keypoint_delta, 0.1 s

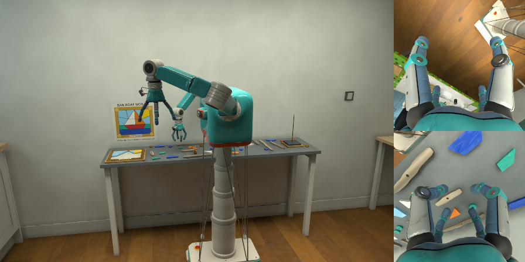R -148 618 2072, 2 100 1, -36 0 93, 58, tips 0 -36 123, 35 0 123, 0 36 123, -35 0 124. L -176 254 1163, 0 100 0, -12 0 99, 126, tips 0 73 123, 73 0 123, 0 -73 123, -73 0 123. Base. Camera 738, -1 26 97, 100 2 0

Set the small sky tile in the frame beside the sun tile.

R500500500502500496499500504t500500500i499500500m500500500r501500500 L501500500499500500499500500 B437500500
